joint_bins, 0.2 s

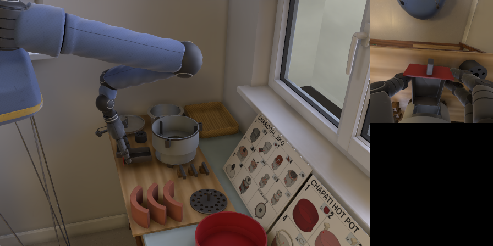R joints 73 12 -122 113 -73 -42 121, 508 -4 828, 24 -8 -97, 29 96 -1, 77, tips 0 -54 176, 15 52 178, -15 40 178. Torso joints 927. Camera -96 -1410 1847, 47 73 -50, 84 -54 1

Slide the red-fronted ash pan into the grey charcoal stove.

130 131 128 126 134 127 111 105 128 128 128 128 128 128 128 128 128 128
